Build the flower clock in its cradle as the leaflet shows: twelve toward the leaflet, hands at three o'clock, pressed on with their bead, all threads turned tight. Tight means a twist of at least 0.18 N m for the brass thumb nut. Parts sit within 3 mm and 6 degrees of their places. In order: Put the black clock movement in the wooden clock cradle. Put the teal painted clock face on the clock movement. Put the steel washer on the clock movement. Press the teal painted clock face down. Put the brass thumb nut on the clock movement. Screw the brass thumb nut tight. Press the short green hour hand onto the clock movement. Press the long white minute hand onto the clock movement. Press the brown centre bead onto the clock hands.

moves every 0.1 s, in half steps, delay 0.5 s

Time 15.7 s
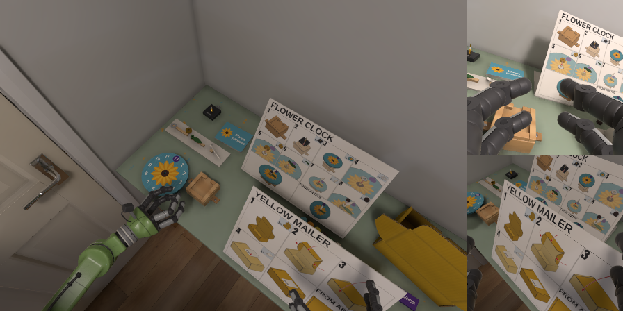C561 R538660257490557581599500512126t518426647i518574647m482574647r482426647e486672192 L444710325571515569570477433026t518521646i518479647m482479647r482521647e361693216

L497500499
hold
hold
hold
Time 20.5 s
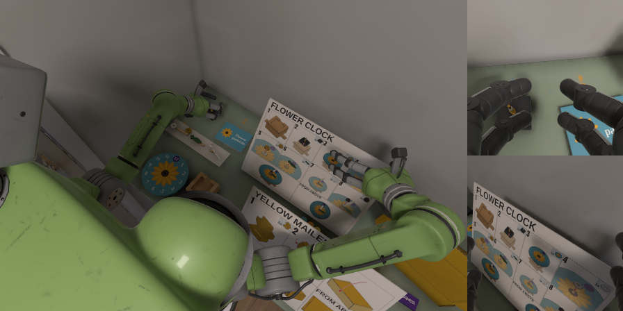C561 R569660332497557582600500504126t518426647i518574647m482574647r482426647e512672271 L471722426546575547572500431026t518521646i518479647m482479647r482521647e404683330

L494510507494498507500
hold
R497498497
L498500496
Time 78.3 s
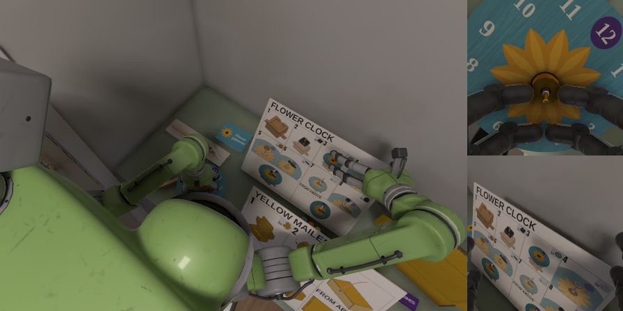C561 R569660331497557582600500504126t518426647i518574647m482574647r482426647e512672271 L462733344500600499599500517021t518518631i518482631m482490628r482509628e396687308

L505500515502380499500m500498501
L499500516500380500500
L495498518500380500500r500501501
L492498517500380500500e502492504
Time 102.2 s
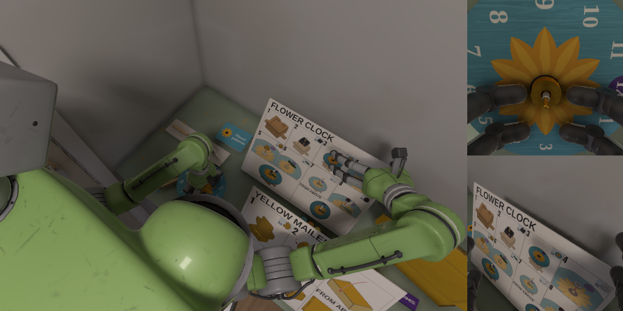C561 R569659332497557582600500504126t518426647i518574647m482574647r482426647e513673271 L465734346500600499557501582032t518525631i518477630m482479630r482521630e398684309

L485498511500380500500
L482500508501380502500
L483500506501382502500
L481498502502382499500
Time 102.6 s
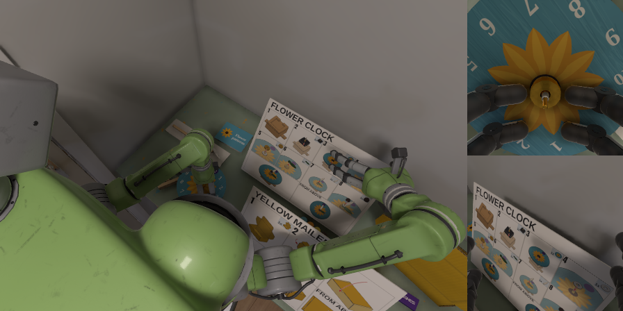C561 R569660332497557582600500504126t518426647i518574647m482574647r482426647e513673271 L466734350501600500473500596030t518523631i518477630m482478630r482522630e400681310

L479498498502380499500
L480500494500380500500
L482498490500382500500
L485498487500382500500e488488492
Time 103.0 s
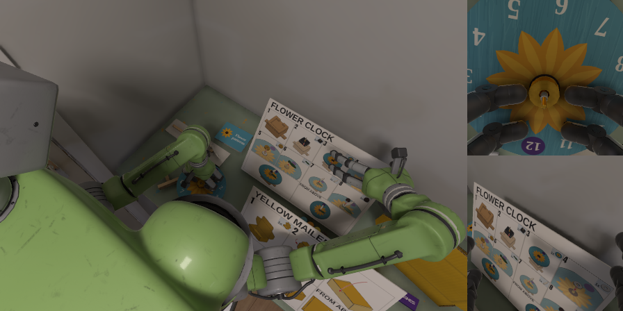C561 R569660332497557582600500504126t518426647i518574647m482574647r482426647e513673271 L463734353500600500405500531030t518523631i518477630m482478630r482522630e398677310

L489500485500382500500e490492492
L491500484500382500500
L493500481501380502500
L498500481501380502500
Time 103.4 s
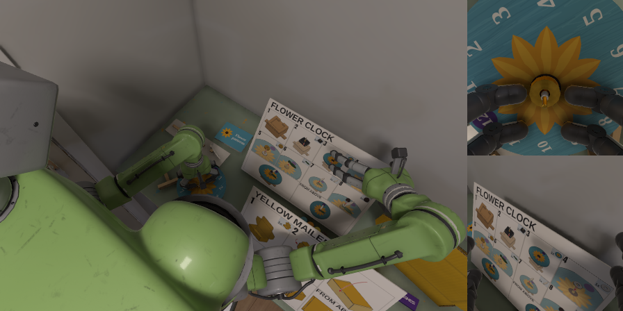C561 R569660332497557582600500504126t518426647i518574647m482574647r482426647e513673271 L459734352500600501416500446030t518523631i518477630m482478630r482522630e395673308

L502498481500382500500e497494497
L505498482500382500500e499500498
L507500486500390500500
L505500491500430500500
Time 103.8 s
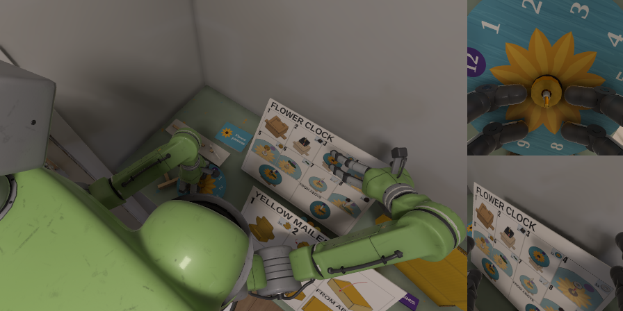C561 R569660332497557582600500504126t518426647i518574647m482574647r482426647e513673271 L457734349499600500487500401030t518523631i518477630m482478630r482522630e393671306

L500500496500474500500
hold
hold
Lt500497500i500503500m500502500r500498500
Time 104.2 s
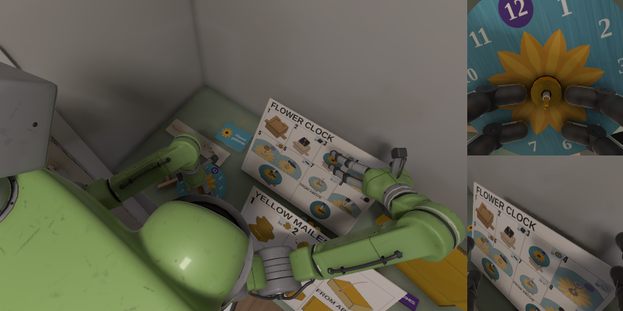C561 R569660332496557582600500504126t518426647i518574647m482574647r482426647e513673271 L458734346499600500559500420030t518523631i518477630m482478630r482522630e393670306

Lt500495500i500505500m500505500r500495500
Lt500495500i500505500
Li500505500m500505500r500495500
Lt500502500i500505500m500505500r500496500
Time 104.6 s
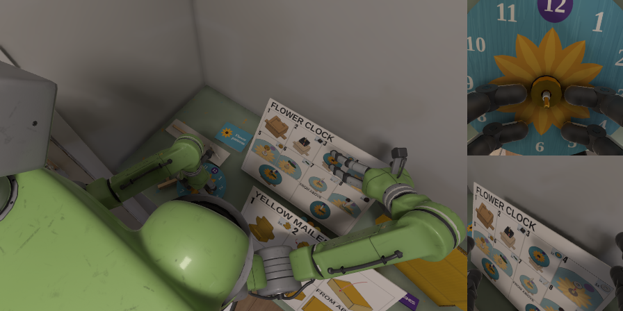C561 R569660332497557582600500504126t518426647i518574647m482574647r482426647e513673271 L459734345499600499581500442030t518523631i518477630m482478630r482522630e393668306

Li500499500r500496501
Li500499499m500505500r500496500
Lm500505500r500495500
Lt500498500i500501500m500501500r500499500
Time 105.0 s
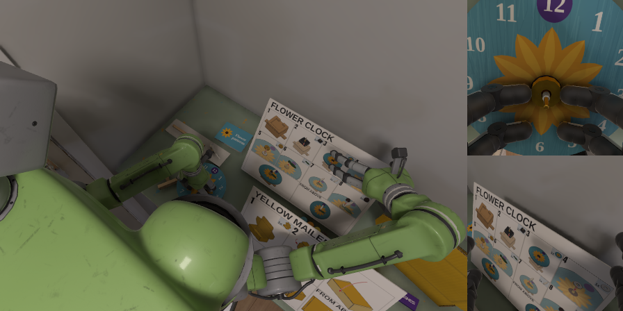C561 R569660332497557582600500504126t518426647i518574647m482574647r482426647e513673271 L459734345499600499581500442022t518519631i518481631m482482630r482518630e393668306

Lt500492497i500509496m500506496r500493496
Lt500487494i500517492m500513491r500486491
Lt500485492i500521488m500517488r500482488
L498498501500506500500m500512492r500487492
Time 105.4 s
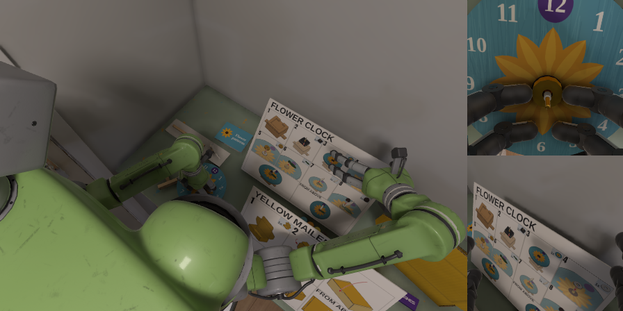C561 R569660332497557582600500504126t518426647i518574647m482574647r482426647e513673271 L459734345499600499581500442024t518521631i518481630m482487630r482513631e393668306

L494498505500546500500t500485492i500522488m500513493r500487493
L489500509499588498500
L489500514499610498500r500487492
L491500515500614500500
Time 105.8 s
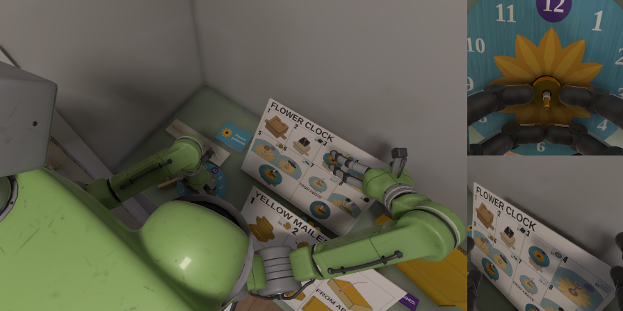C561 R569660332497557582600500504126t518426647i518574647m482574647r482426647e513673271 L459734345499600499581500442019t518518630i518483630m482494626r482506627e393668306

L494500516500612500500
L499500516500614500500
Re500498500 L501500517499614498500e510524507
L505500515499614498500
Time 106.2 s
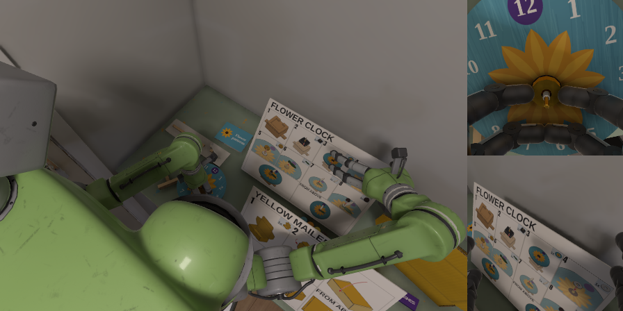C561 R569660332497557582600500504126t518426647i518574647m482574647r482426647e513673271 L457734347499600500540500408019t518518631i518483631m482494627r482505627e393670306

L508500512500614500500
L509500511500614500500
L512500508500614500500
L512500503500614500500
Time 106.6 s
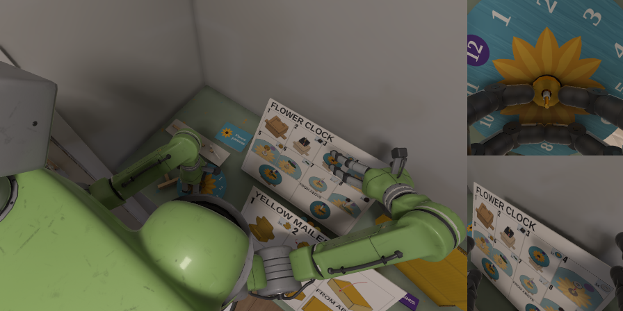C561 R569660332497557582600500504126t518426647i518574647m482574647r482426647e513673271 L458734350499600500459500409019t518518631i518483631m482494627r482505627e394674307

L513500499499614498500
L514500496499612498500
L513500494500614500500i500523486
L511500491500614500500
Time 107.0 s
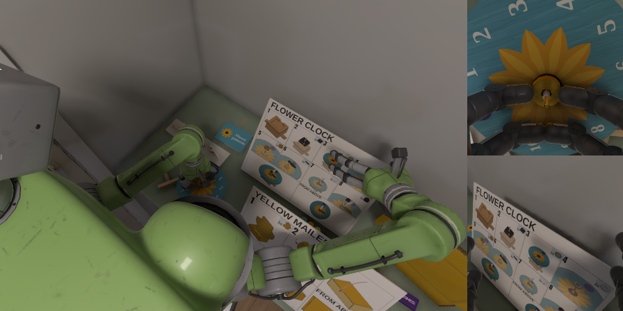C561 R569660332497557582600500504126t518426647i518574647m482574647r482426647e513673271 L460734353500600501405500469018t518517631i518483631m482494627r482505627e397677309

L508500488499614498500
L507500486499612498500
L502500486500598500500
L499500487500584500500
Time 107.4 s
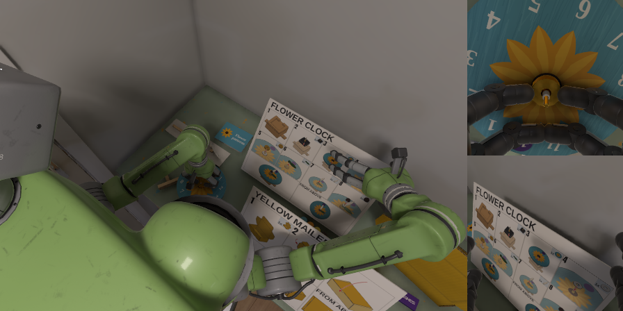C561 R569660332497557582600500504126t518426647i518574647m482574647r482426647e513673271 L463734352500600500409500540018t518517631i518483631m482494627r482505627e399679310

L497500488499578498500
L495500489499576498500
L493500490500576500500
L493500490500574500500
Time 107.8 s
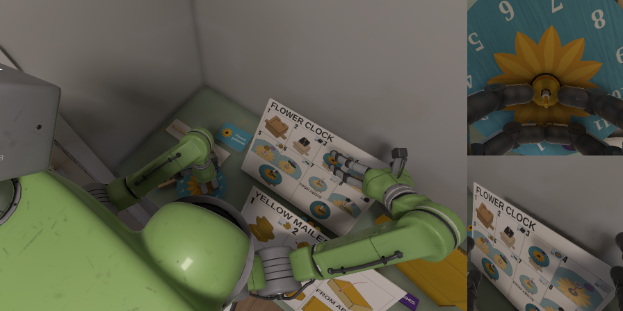C561 R569660331497557582600500504126t518426647i518574647m482574647r482426647e513673271 L466734349500600500475500597018t518517631i518483631m482494627r482505627e400682310

L491500491500564500500
L492500493499552498500
L494500496499530498500
hold
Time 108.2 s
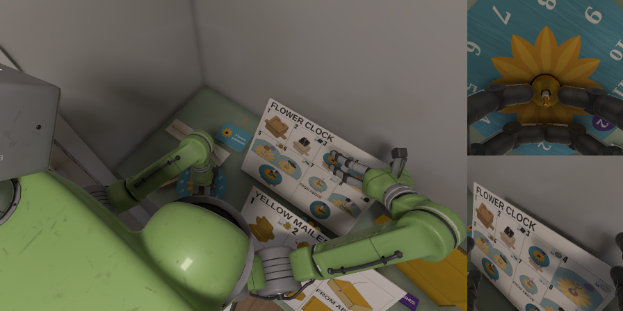C561 R569660331497557582600500504126t518426647i518574647m482574647r482426647e513673271 L466734347500600499531500595018t518517631i518483631m482494627r482505627e399684310

L496500502500502500500
hold
L496500500500502500500t501487493i499523485
L495502498500518500500
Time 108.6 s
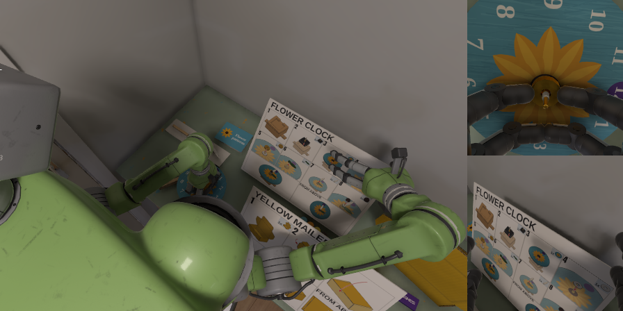C561 R569660332497557582600500504126t518426647i518574647m482574647r482426647e513673271 L465734345500600499563500578018t518517631i518483631m482494627r482505627e399685309

L492502497500536500500
L491500495500546500500
L490500498500546500500
L493502499499530498500
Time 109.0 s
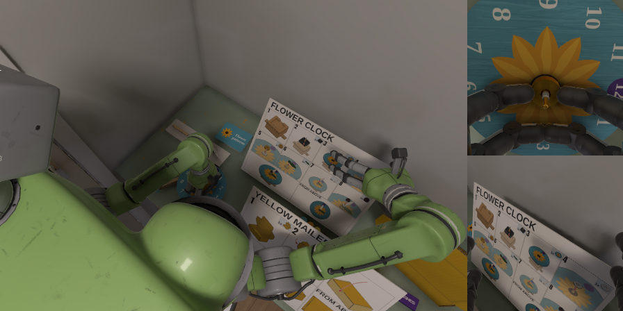C561 R569660331497557582600500504126t518426647i518574647m482574647r482426647e513673271 L465734345500600499564500576018t518517631i518483631m482494627r482505627e398685309

hold
hold
hold
L494502501500520500500
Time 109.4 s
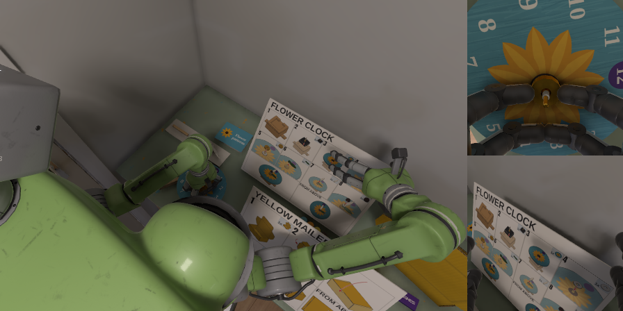C561 R569660331497557582600500504126t518426647i518574647m482574647r482426647e513673271 L464734344500600499584500554018t519517631i518483631m482494627r482505627e398686308

L491502500500538500500
L489502501500546500500
L489502501500546500500
L492502502500530500500
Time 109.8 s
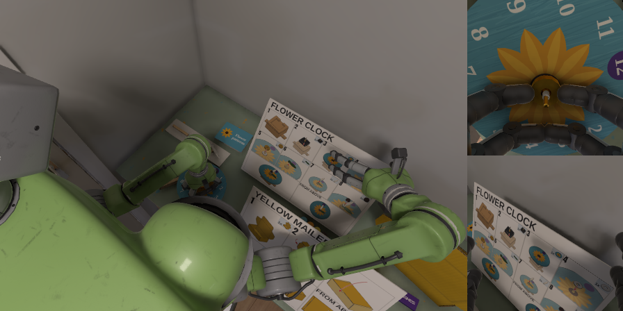C561 R569659331497557582600500504126t518426647i518574647m482574647r482426647e513673271 L464734344501600499586500550018t519517631i518483631m482494627r482505627e397686308

hold
hold
L498500501t499489494i500518489m500510494r500490493
Lt500496498i500507497m500504498r500496498
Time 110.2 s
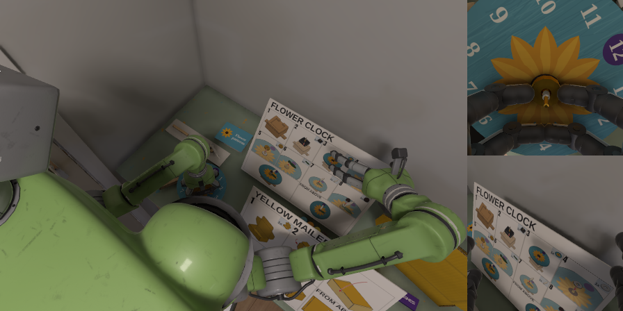C561 R569659331497557582600500504126t518426647i518574647m482574647r482426647e513673271 L463734344500600500597500523018t519517631i518483631m482494627r482505627e396687308

L498498501t500501500i500499500m500499500r500501500
hold
Lt500502500i500498500m500498500r500502500
Lt500503500i500498500m500498500r500502500
Lt500506500i500494500m500493501r500507501
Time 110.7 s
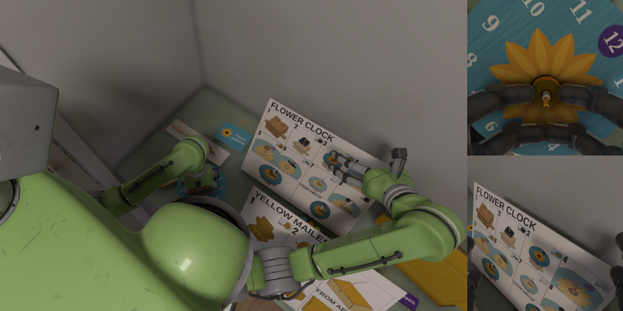C561 R569660331497557582600500504126t518426647i518574647m482574647r482426647e513673271 L462734344500600500598500518019t519517631i518483631m482494627r482505627e396687308

Lt500507500i500490500m500486502r500514502
Lt500503499i500494499m500487502r500513502
Li500499499r500509501
Lt499499500i500503500m500495501r500505501
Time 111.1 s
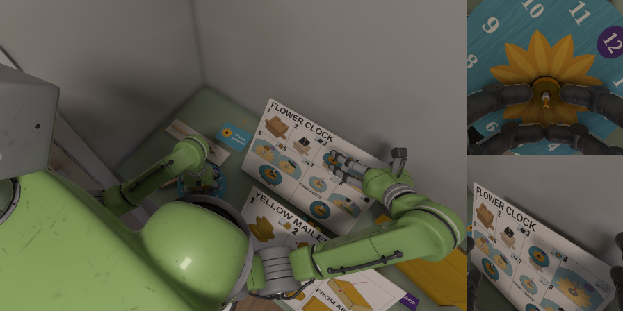C561 R569660332497557582600500504126t518426647i518574647m482574647r482426647e513673271 L462734344500600500598500518023t519520631i518481631m482492628r482508628e396687308

hold
Lt500499500
hold
hold
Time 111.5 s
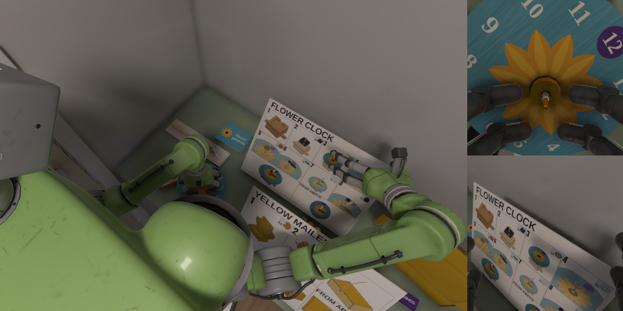C561 R569660332497557582600500504126t518426647i518574647m482574647r482426647e513673271 L462734344500600499598500518035t519525631i518474631m482479630r482521630e396687308

L497476499t500495500i500505500m500505501r500495500
L495454504500498500500m500505500
Re500498500 L486446533501490502500t499500500i500501500m500501500r500499500e515486513
L478450563503478501500t500497498i500506497m500505497r500495497e521482521
Re503502501 L473466589504468500500t500499500i500501500m500501500r500499500e521480526
L469488600503464503500t500499500i500504499m500504499r500496499
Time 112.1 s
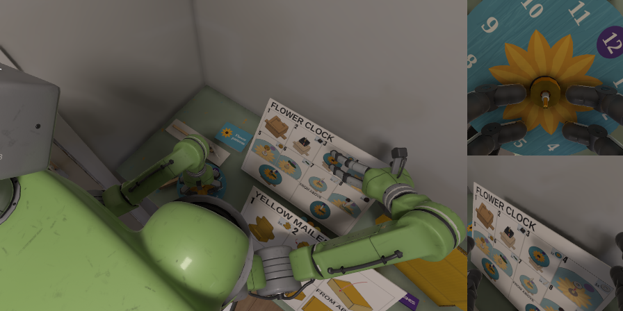C561 R569660332497557582600500504126t518426647i518574647m482574647r482426647e513673271 L462732344500600499598500518029t519523631i518477631m482477631r482523631e397687308

L467504605503464503500t500495498i500510496m500510496r500490496
L467508605505464502500t500499501i500499501m500499501r500501501
L466514604506464504500
L466520604506464504500
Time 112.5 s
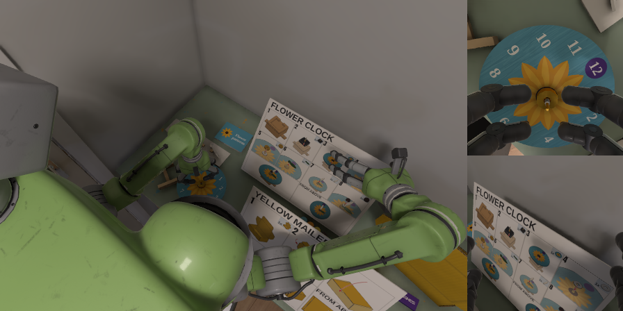C561 R569659331497557582600500504126t518426647i518574647m482574647r482426647e513673271 L459722356500600501595500532020t518519630i518483630m482482629r482518629e400683311

L467526601507464501500t500501500
L469530596507466501500i500499500
L475532584506470504500
L480532566505476502500
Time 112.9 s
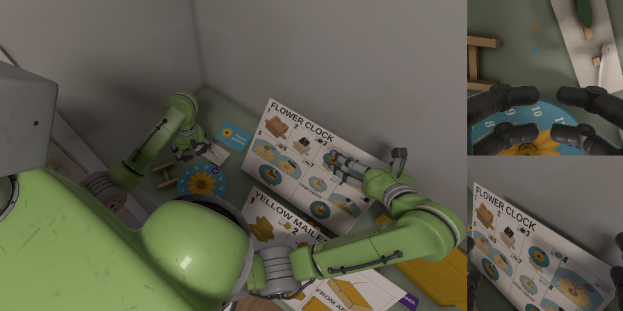C561 R569660332497557582600500504126t518426647i518574647m482574647r482426647e513673271 L452724379497600502583501556017t518517630i518484630m482484630r482516630e405682321

L485530544505484502500
L489528525503492501500
L493518510
hold
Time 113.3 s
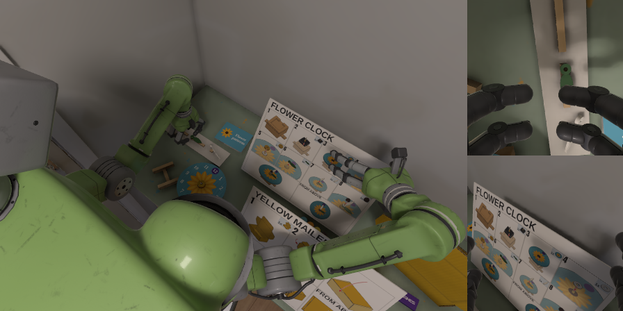C561 R569660332497557582600500504126t518426647i518574647m482574647r482426647e513673271 L446730399494600503566501575021t518518631i518482631m482481631r482518631e408681333

L499500498
L499498498502500499500
hold
hold
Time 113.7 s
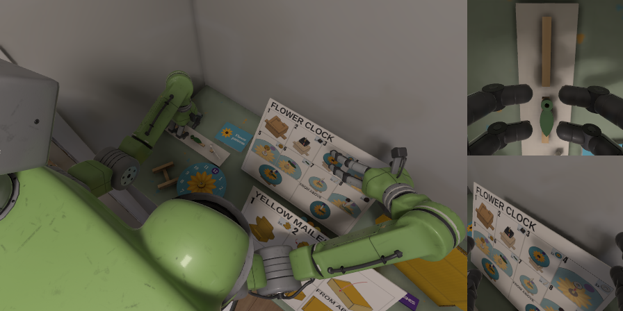C561 R569660332497557582600500504126t518426647i518574647m482574647r482426647e513673271 L444736406493600504560501580021t518518630i518482631m482481631r482518631e409681337

L500514500500498500500
L500528500
L500536500501498502500
L500536500
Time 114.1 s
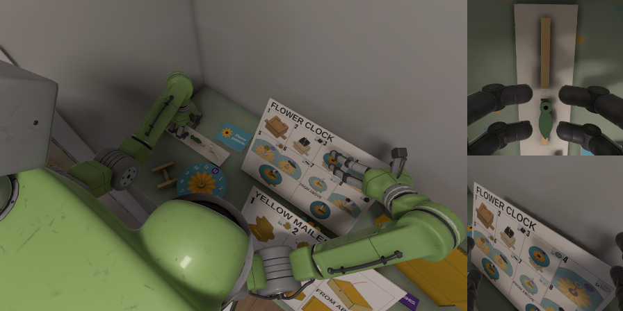C561 R569660332497557582600500504126t518426647i518574647m482574647r482426647e513673271 L444736406493600505560500580021t518518630i518482631m482481631r482518631e409681337

L497530499502500499500
L497522497
L497512497
hold
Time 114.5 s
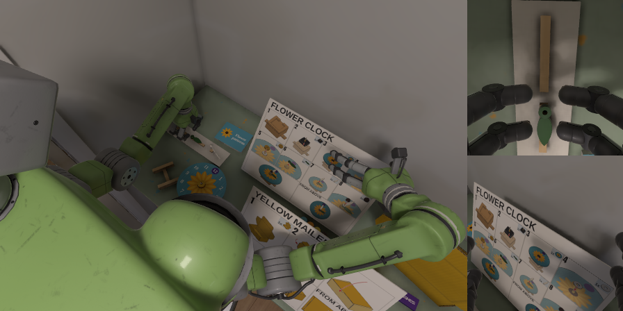C561 R569660332497557582600500504126t518426647i518574647m482574647r482426647e513673271 L444740406493600504560501580021t518518630i518482631m482481631r482518631e409682337

hold
Lt500497500i500503500m500503500r500497500
Lt500495500i500505500m500505500r500495500
Lt500495500i500505500m500505500r500495500
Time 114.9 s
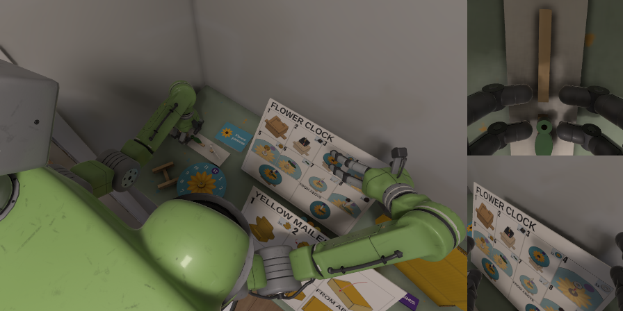C561 R569660332497557582600500504126t518426647i518574647m482574647r482426647e513673271 L444746406492600505559500580021t518518630i518482631m482481631r482518631e409683337

Li500505500m500505500r500495500
Lt500497500m500504500r500496500
Lt500501500i500502499m500502499r500498499
Lt500499498i500505497m500506496r500494496
Lt500496496i500509494m500511493r500489493
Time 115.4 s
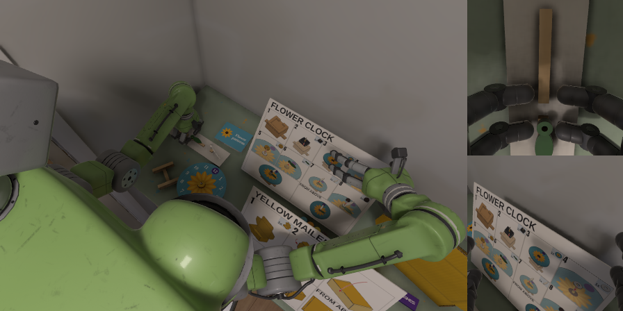C561 R569660332497557582600500504126t518426647i518574647m482574647r482426647e513673271 L444746406493600505559500580016t518516630i518484631m482484631r482516631e409683336

Lt500493495i500511492m500514491r500486491
Lt500495497i500508495m500513492r500487492
Li500504498
Lt500501501i500499501m500508496r500492496
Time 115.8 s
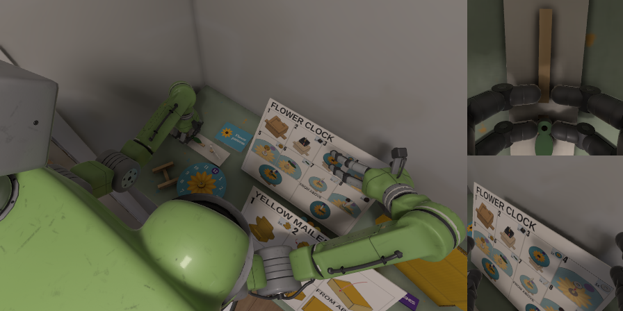C561 R569660332497557582600500504126t518426647i518574647m482574647r482426647e513673271 L444746406493600505559500580007t518513630i518490630m482487631r482513631e409683336

Lt500505503i500494504m500502499r500498499
L500496500
L500492500t500502501i500497501m500504498r500496498
L497488499
L497484499t500497499i500503499m500507498r500493498
